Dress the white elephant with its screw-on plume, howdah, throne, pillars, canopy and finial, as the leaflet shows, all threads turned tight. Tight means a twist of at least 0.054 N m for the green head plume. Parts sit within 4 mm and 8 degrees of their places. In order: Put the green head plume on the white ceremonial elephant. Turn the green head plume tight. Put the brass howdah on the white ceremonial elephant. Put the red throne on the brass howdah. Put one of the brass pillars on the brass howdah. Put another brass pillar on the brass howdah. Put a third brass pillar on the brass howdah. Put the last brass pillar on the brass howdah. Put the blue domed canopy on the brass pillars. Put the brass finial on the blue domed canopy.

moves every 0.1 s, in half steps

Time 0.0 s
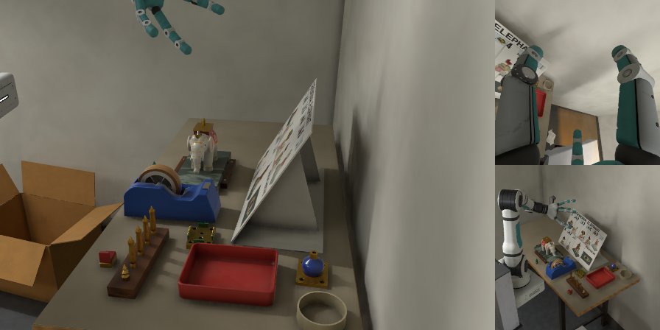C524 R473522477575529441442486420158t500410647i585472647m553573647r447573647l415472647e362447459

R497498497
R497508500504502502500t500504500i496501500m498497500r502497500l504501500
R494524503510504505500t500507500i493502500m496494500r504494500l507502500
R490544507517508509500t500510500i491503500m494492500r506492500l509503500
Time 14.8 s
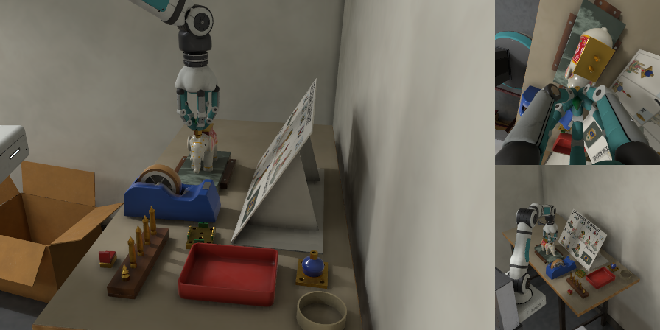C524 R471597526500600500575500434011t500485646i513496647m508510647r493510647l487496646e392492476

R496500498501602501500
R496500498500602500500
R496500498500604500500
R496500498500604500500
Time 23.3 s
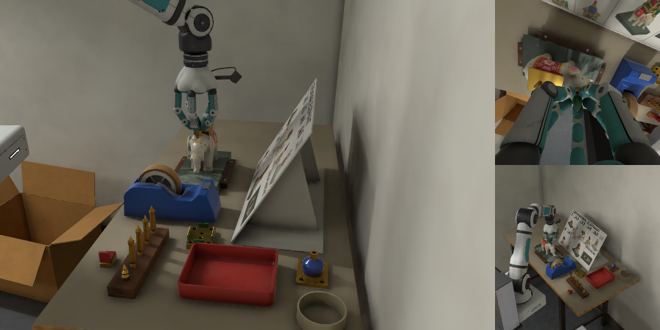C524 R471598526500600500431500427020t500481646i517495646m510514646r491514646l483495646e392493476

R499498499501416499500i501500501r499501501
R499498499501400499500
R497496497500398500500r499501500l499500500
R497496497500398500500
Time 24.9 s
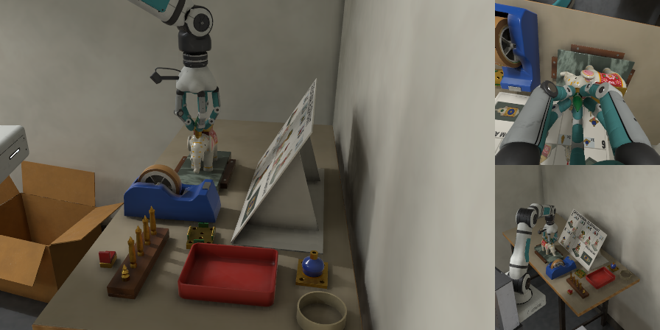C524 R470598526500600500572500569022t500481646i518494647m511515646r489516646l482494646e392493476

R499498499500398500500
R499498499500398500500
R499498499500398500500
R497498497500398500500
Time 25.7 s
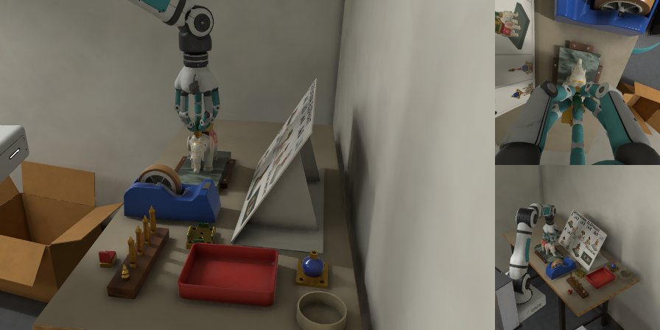C524 R471598526500600500430500571022t500481646i518494647m511515646r489516646l482494646e393493476

R497498497501398499500
R499498499500398500500i499500499
R499496499500396500500t500504500i495501499m498497500r502497500l503501500
R499498499500396500500i495501500r502496500l504501500
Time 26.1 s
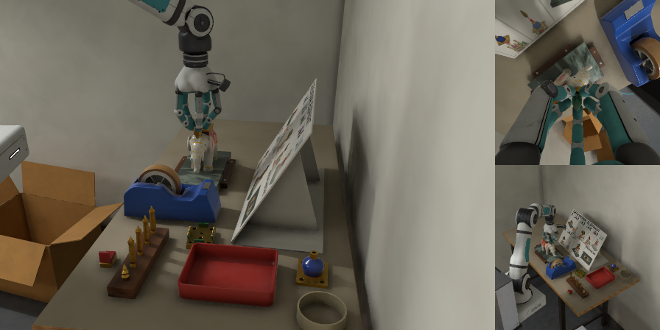C524 R471598526500600500400500510022t500481646i517495646m511515646r489516646l482494646e392493476

R499498496500424500500t500504500m497496500r503496500
R497498497501468499500i496501500m497496500r503496500l504501500
Rt500499500i501500500m497496500r503496500l502501500
R499498499500500500500t500501499i498501499m499499499r501498499
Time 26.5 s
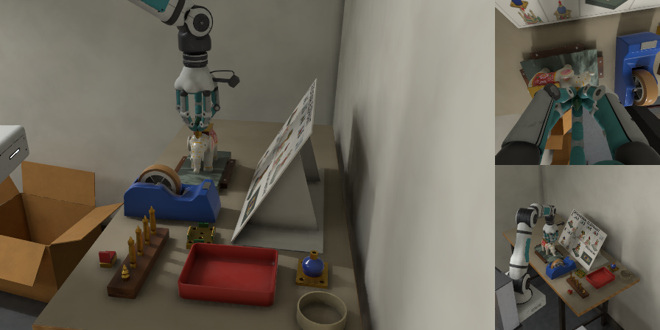C524 R471598526500600500406500466013t500484647i514495647m508511647r492511647l485495647e392492476

R499498499t500506497i492503496m496495496r504495496l506502496
Rt500509496i488504494m494493494r506493494l509503494
R499498499500528500500i489503494
R499498499500570500500t500507497
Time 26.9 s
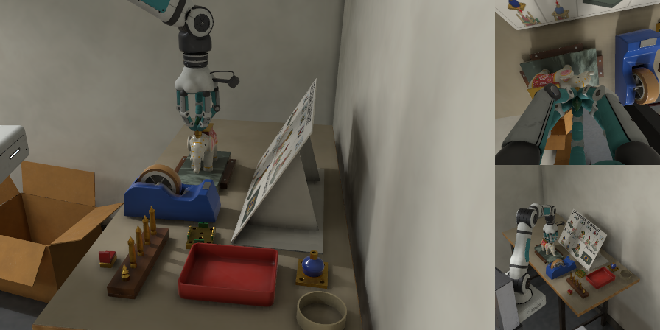C524 R471598526500600500403500474011t500485646i513496647m508510646r492511646l486496646e392493476

R497496497500596500500m494492494r506491494l509502495
R497496497500602500500t500508496i488503493m494490493r506490493l511502494
R499498499500602500500t500509495i487504492m493489493r508489492l513503493
R499496499500604500500
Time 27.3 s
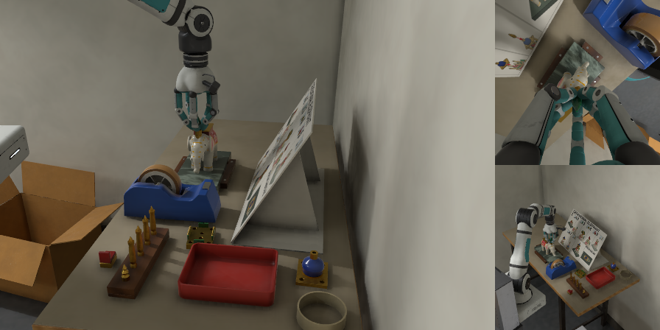C524 R471598526500600500412500548011t500485646i513496646m508510646r492511646l486496646e393493476

R497496497500604500500
R497496497500602500500
R497496497500602500500
R499496496500604500500
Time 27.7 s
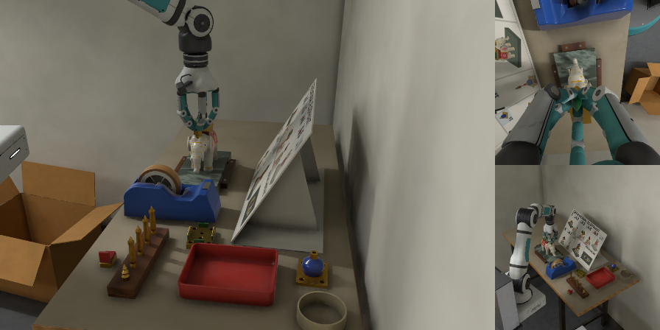C524 R471598526500600500473500596011t500486646i512496646m508510646r492511646l486496646e392493476

R499496496500604500500
R497496497500602500500
R497496497500602500500
R496496496500604500500
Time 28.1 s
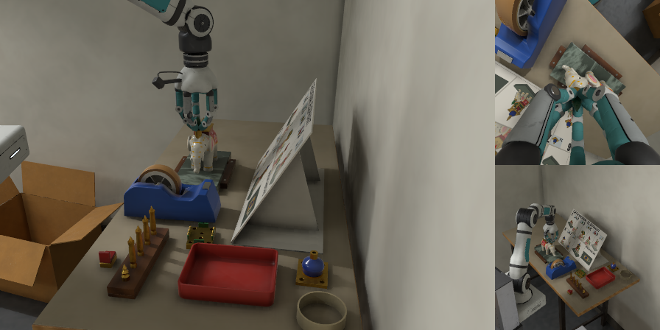C524 R471598526500600500549500587011t500486646i513496646m508510646r493511646l486496646e392493476

R496496496500604500500
R496496496500602500500
R496496496500602500500m492489492r507488492l513501493
R496496496500602500500
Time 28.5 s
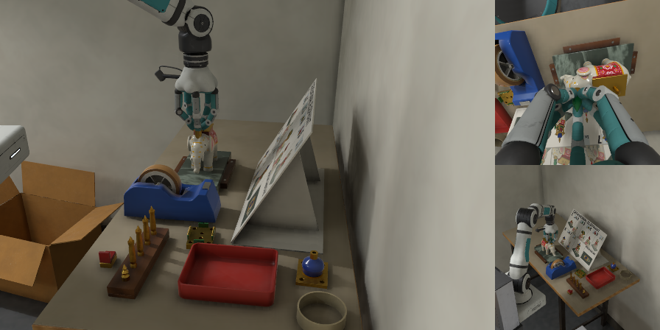C524 R471598526500600500597500526011t500486646i513496646m508510646r493511646l486496646e392493476

R496496496500602500500
R496496496500604500500
R496496496501604501500
R494496497501602501500
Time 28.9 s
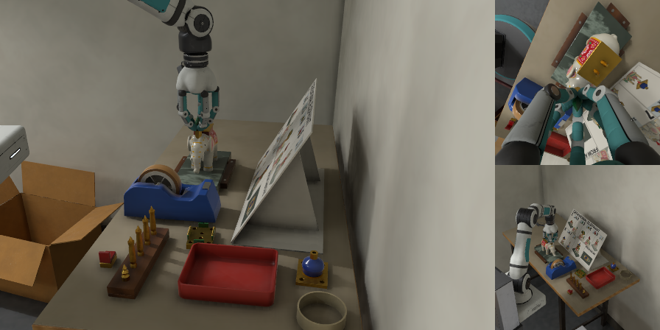C524 R471598526500600500586500449011t500486646i513496646m508510646r493511646l487496646e392493476

R494496497500602500500
R496496498500604500500
R496496498500604500500
R496496498500602500500
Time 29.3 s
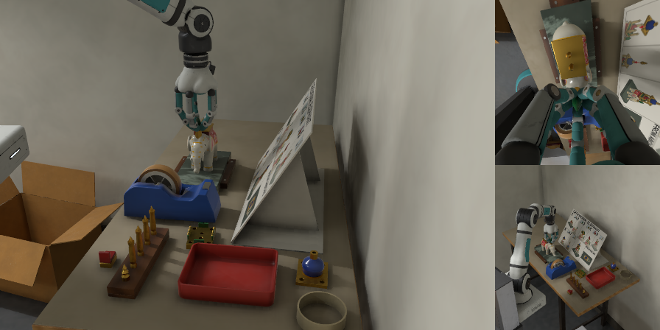C524 R471598526500600500524500403011t500486646i513496646m508510646r493511646l487496646e392493476

R496496498500602500500
R496496498500602500500t500505497i491502495m495493495r504493496l507501496
R496496498500602500500t500501499i498500499m499499499r501499499l501500499
R496496498500590500500t500499500i501500500m500501500r500501500l499500500
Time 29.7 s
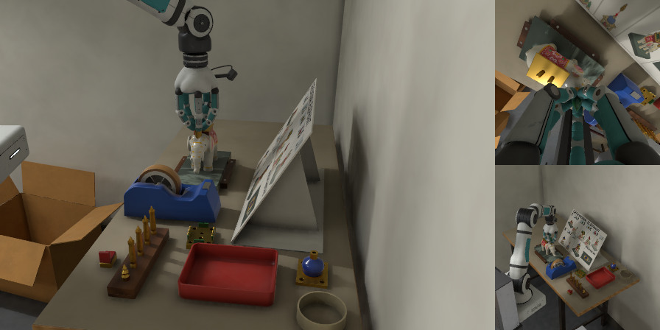C524 R471598526500600500448500415012t500485646i513495647m508510646r492511646l486495646e392493476

R497496500500552500500m500501500r499501500
R499498499m500501500
Rt500499500i501500500r499501500l499499500
Rt500498500i502500500m501502500r498502500l498499500
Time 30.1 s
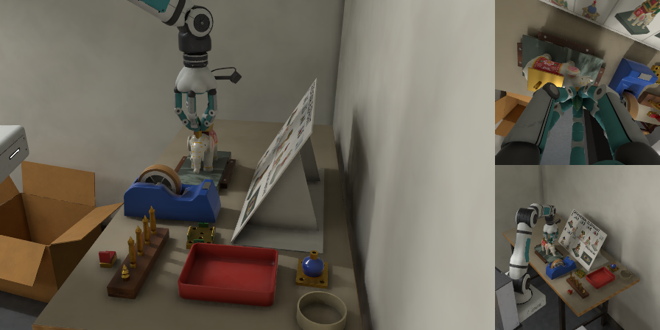C524 R471598526500600500430500429016t500483647i515495647m509512647r491513646l485495646e392493476

Ri502500499m501502499
R497498497500484500500r499501500
R497498497500444500500i502499500m501502500r499501500
R499496499501412501500r499501500l499500500
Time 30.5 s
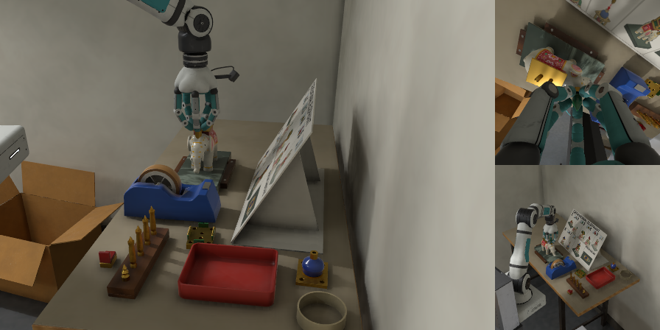C524 R470598526500600500453500412019t500482647i517495646m510514646r490514646l483495646e392493476

R499496499501400501500
R499498499501398499500t500499500
R497498497501400499500
R497498497500400500500
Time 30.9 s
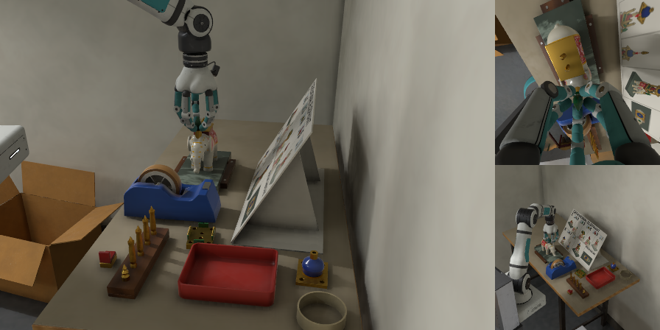C524 R470598526500600500519500402021t500481647i518494647m511514646r489515646l483495646e392493476

R499498499500400500500
R499498499500398500500
R499498499500398500500
R499498499500400500500
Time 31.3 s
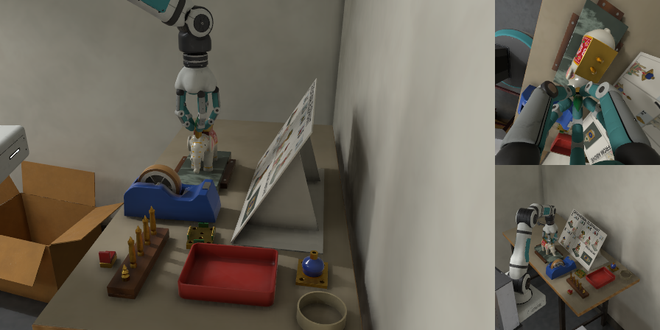C524 R471598526500600500588500452021t500481647i518494647m511514646r489515646l483495646e392493476

R499498499500400500500
R497498497500400500500
R497496497500400500500
R499496499500398500500
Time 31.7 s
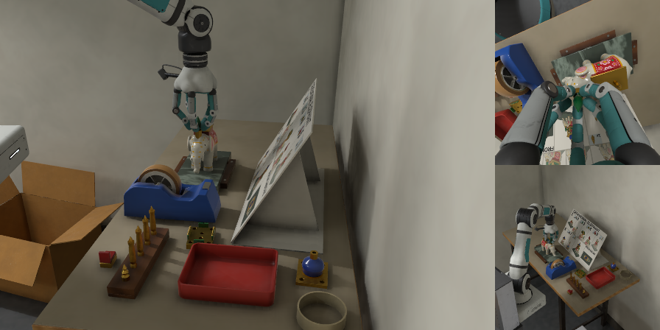C524 R470598526500600500596500527021t500481647i518494647m511514646r489515646l483495646e392493476

R499498499500398500500
R499498499500400500500
R497498497500400500500t500503500i497501500m498498500r502498500l502500500
R497498497500400500500t500505500i495501500m498497500r502496500l504501500
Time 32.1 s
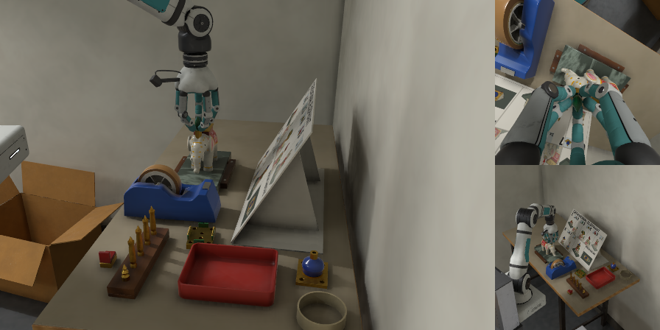C524 R470598526500600500550500587019t500482647i517495647m510514646r490514647l483495646e392493476

R499498499500418500500t500505500i495502500m498497500r503496500
R499498499500458500500t500505500i495502500m497496500r500500499l504501500
Ri495502500m500499500r500501500l499500500
Rt500503498i495501497m497496497r504495497l504502497
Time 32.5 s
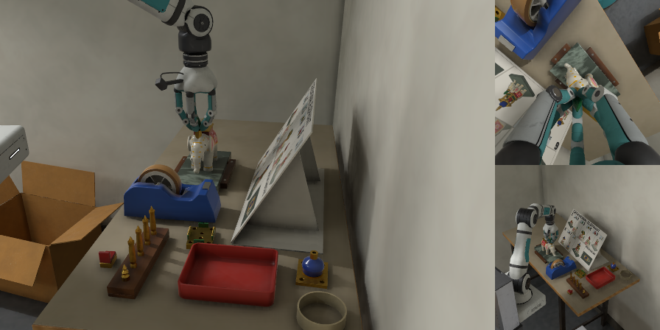C524 R470598526500600500523500597015t500486647i513496648m509512647r490513647l485495647e392493476

Rt500509494i487504491m492488492r510486492l514505492
R499498499500520500500t500512492i484505488m490485489r512484489l518506489
R499496499500562500500m491487490l516506490
R497496497500592500500m490487490
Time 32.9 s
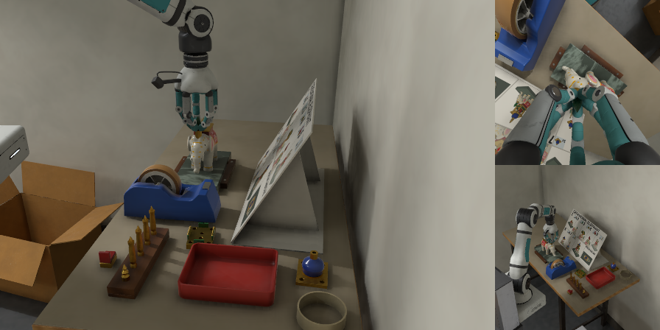C524 R471598526500600500552501585011t500487646i512496646m508511646r492512646l487496646e393493476

R497496497500600500500t500513493i482506488m489486489r511483488l518506489
R497496497500602500500t500514491i480507486m487484487r512481486l520506487
R497496497500602500500t500515490i479507484m486482485r513480484l522506485
R499496496501602499500
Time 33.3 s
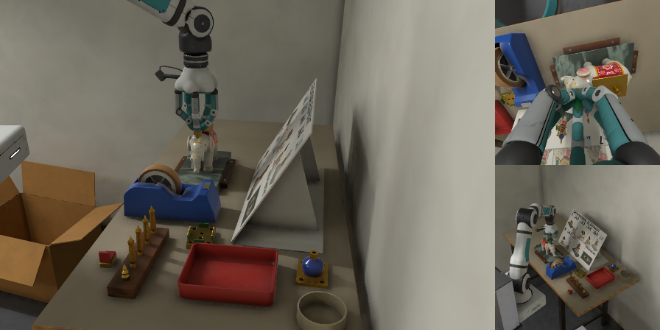C524 R471598526500600500597500524011t500488646i512496646m508511646r492512646l487496645e393493476

R499496496501602499500i479507485
R497496497500602500500m486483485r512480485l521506486
R497496497500602500500
R497496497500602500500
